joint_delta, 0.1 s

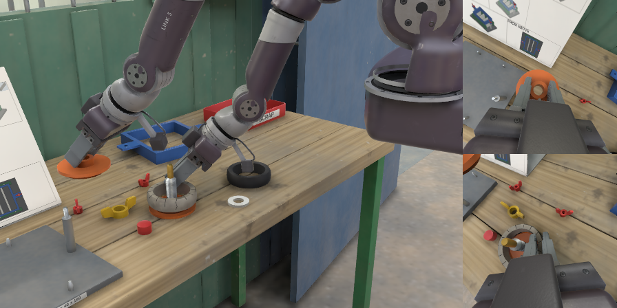R joints -31 50 62 45 1 -21 0, 536 95 844, 60 36 -71, 51 -86 0, 14. L joints 8 30 60 61 -2 -14 2, 610 262 949, 68 8 -73, 12 -99 0, 35. Torso joints 806. Base. Camera -71 905 1312, 46 -80 -38, -87 -50 -1

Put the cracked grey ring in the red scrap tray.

R502424517545495513504486 L500498501501501499499490 B500500500
